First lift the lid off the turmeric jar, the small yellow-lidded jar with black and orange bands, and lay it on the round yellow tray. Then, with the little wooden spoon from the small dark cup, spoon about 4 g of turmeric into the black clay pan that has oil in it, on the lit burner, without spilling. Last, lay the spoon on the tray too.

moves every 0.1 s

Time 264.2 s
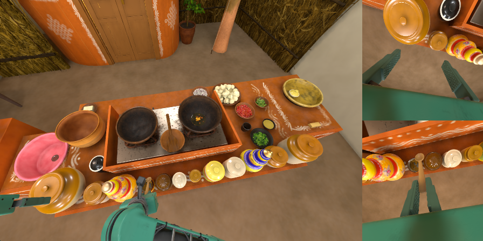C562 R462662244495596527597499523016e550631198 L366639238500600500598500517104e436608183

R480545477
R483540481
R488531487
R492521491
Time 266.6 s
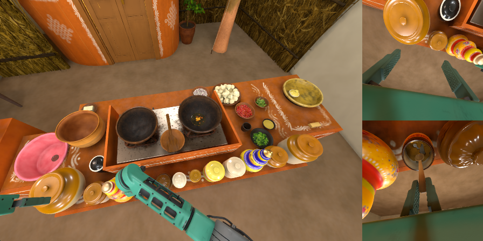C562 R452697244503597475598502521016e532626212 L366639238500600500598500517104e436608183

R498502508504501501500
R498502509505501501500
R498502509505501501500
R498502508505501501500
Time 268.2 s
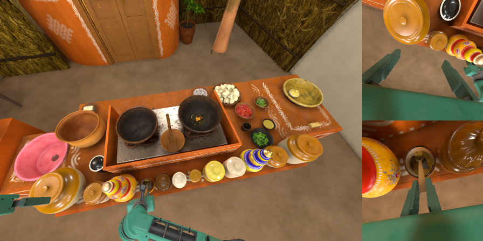C562 R452705244491593537598502519016e548635198 L366639238500600500598500517104e436608184

R500500499510500501500
R500500498509500501500
R501500497509500502500
R501499498509500502500
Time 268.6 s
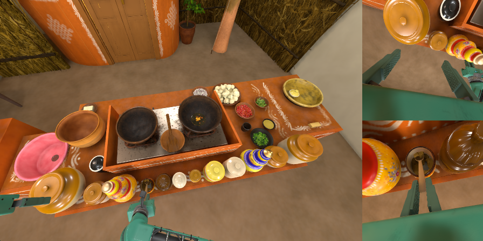C562 R452705243489587549598502519016e551636196 L366639238500600500598500517104e436608184

R501499497508500502500
R500499497508500502500
R501499497509500501500
R501500497509500501500
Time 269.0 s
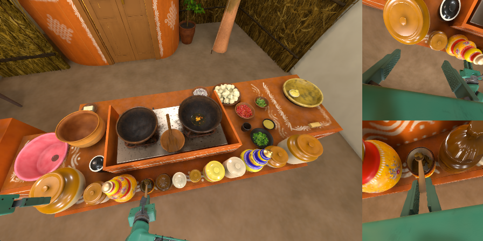C562 R452705242487580559598502519016e552636195 L366639238500600500598500517104e436608183

R501500496509500502500
R501501496511500502500
R501501495513500502500
R500501495513500502500
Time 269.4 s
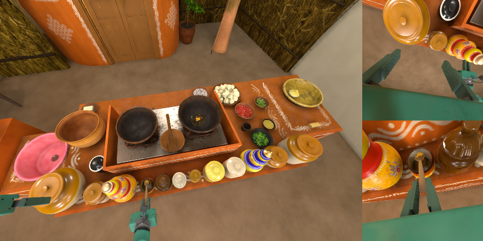C562 R452705240485570570598501520016e553637193 L366639238500600500598500517104e436608183

R500500495513500503500
R501500495513500503500
R501500494514500502500
R501500495512500502500
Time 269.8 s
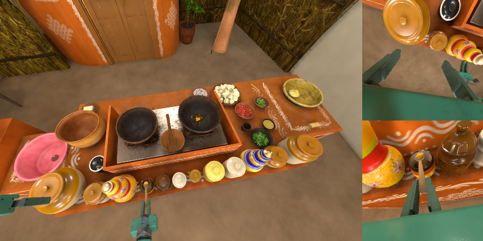C562 R453705238483555582598501520016e552637192 L366639238500600500598500517104e436608183

R501499496509500502500
hold
R501500499502500500500
R499500500
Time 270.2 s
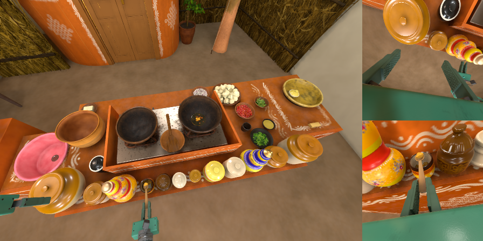C562 R453705237482548586598501520016e551637192 L366639238500600500598500517104e436608183

hold
hold
hold
hold
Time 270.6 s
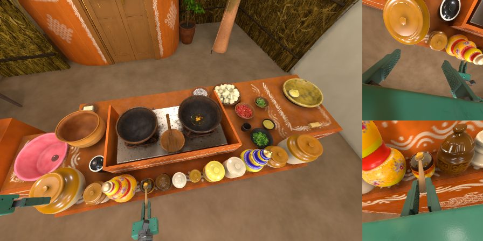C562 R453705237482547586598501520016e550637192 L366639238500600500598500517104e436608183

R499496500503501500500
R499493501506502501500
R498489501510503501500
R498487502512504502500
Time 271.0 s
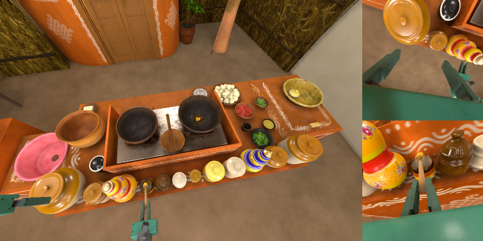C562 R452702238484541590598500517016e548636191 L366639238500600500598500517104e436608183

R497483503512503502500
R497480503510503501500
R499472504
R499463504
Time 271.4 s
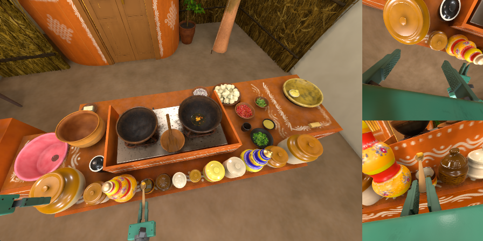C562 R451694239487528595599500514016e544635190 L366639238500600500598500517104e436608183

R504455509499500500500
R508452514498501500500
R516456525497504500500
R524465534498507500500
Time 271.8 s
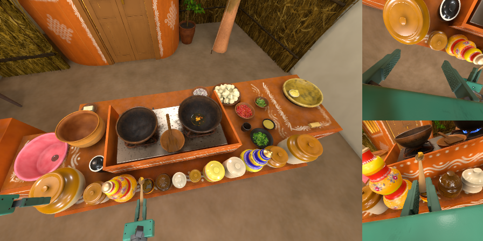C562 R454675244488531594599500512016e554636192 L366639238500600500598500517104e436608184

R530474539498509500500
R532478541498509500500
R532479542499509500500
R532481542499509500500
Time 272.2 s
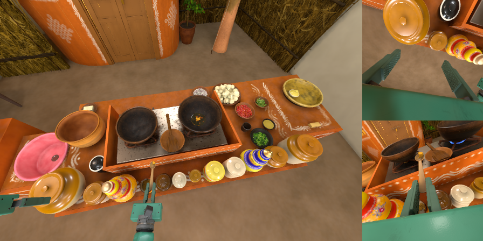C562 R467666261500534594600500500016e561636194 L366639238500600500598500517104e436608183

R532482542498509500500
R532484542498509500500
R532487543498509500500
R533489544498508500500
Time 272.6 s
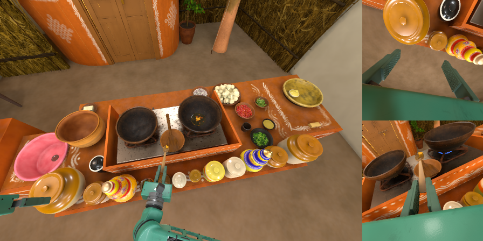C562 R478660276510537592599501489016e564636194 L366639238500600500598500517104e436608183

R534493545498508500500
R533496545498507500500
R533499545497507501500
R532501545497507501500
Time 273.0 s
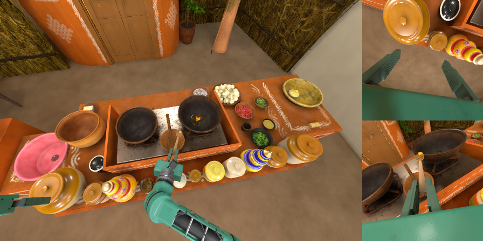C562 R494657297521541589597500477016e563636194 L366639238500600500598500517104e436608183

R533502546497507501500
R533502547497506501500
R534502547497506501500
R533502546497506501500
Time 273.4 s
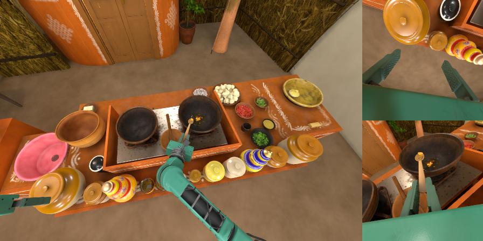C562 R508658316528545585595500468016e560635198 L366639238500600500598500517104e436608183

R532502544497506500500
R530502540497504498500
R525503527495499491500
R518504513492492484500
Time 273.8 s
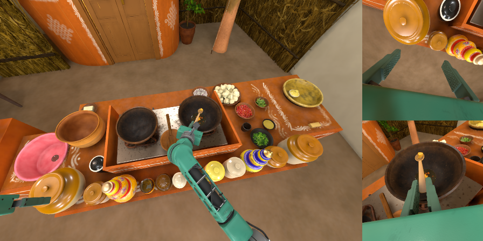C562 R520659331534548581593494464016e556634205 L366639238500600500598500517104e436608183

R514503502490487477500
R513502498488484473500
R514501497487482469500
R515498498485480465500
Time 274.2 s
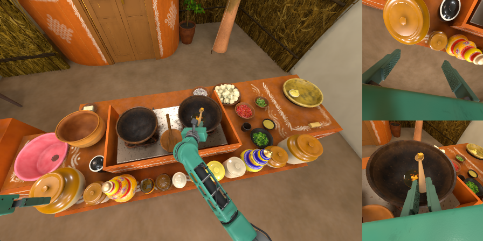C562 R526659331535548580589456488016e558634203 L366639238500600500598500517104e436608183

R514496500484478463500
R513494502484477462500
R512494503484477463500
R510492504484477462500
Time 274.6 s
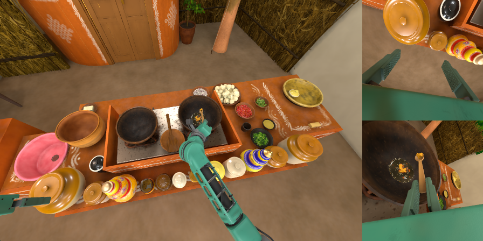C562 R532657332535548581552419526016e560634201 L366639238500600500598500517104e436608183

R507489506484478462500
R504489507484478462500
R501488509483478462500
R499489510483477462500
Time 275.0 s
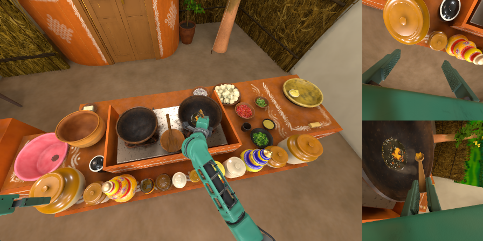C562 R534653335535548580494416553016e560632203 L366639238500600500598500517104e436608183

R496489511484477462500
R494491510484477462500
R491492510485479464500
R490494509486480467500
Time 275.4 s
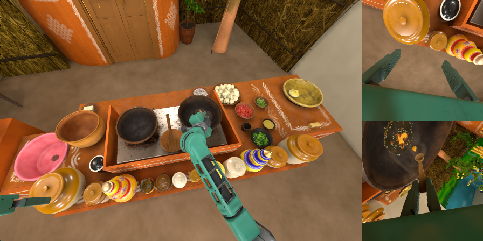C562 R532649339535548580438448558016e557630207 L366639238500600500598500517104e436608183

R490496508487483471500
R491498506489485476500
R492499505491488480500
R493500504493490484500
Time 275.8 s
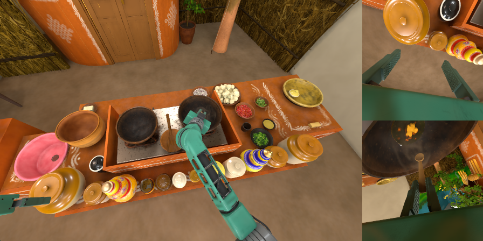C562 R528648342535548580413484547016e555628210 L366639238500600500598500517104e436608183

R495500503495493489500
R497501501497496493500
R499500500499498496500
hold
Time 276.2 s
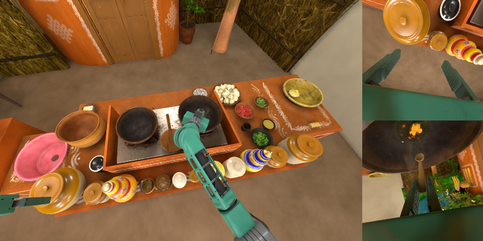C562 R526648342535548580409497542016e554627211 L366639238500600500598500517104e436608183

R500500500
hold
hold
R502499499501502503500
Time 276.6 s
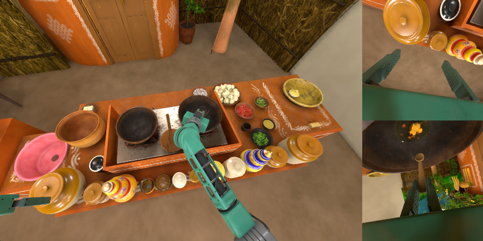C562 R526648342535548581409497541016e554627211 L366639238500600500598500517104e436608183

R504498498502504506500
R506496497504506511500
R508494495507509515500
R510493492509512521500
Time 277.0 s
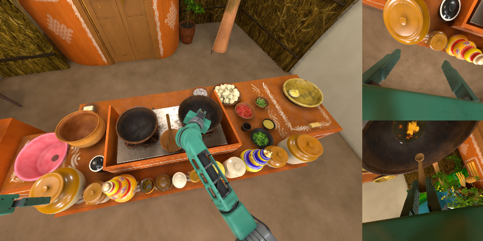C562 R528647342535548580413485547016e555628210 L366639238500600500598500517104e436608183

R511493490511515525500
R512493489513518530500
R513494488514520533500
R512495486515521535500
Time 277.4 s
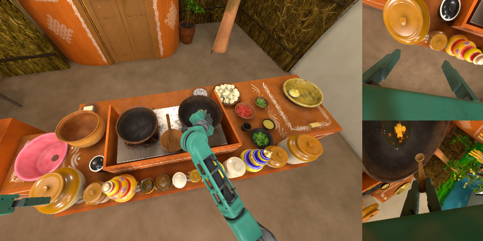C562 R533644337535548581443442559016e558629205 L366639238500600500598500517104e436608183

R511496485516522536500
R508498486516523537500
R508499487515523537500
R509499488514523536500
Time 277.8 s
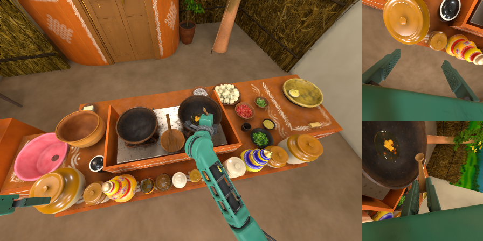C562 R537643331535548580500414552016e561631200 L366639238500600500598500517104e436608184

R512500488513524536500
R515501489513526536500
R516500491512526536500
R516499493511526537500
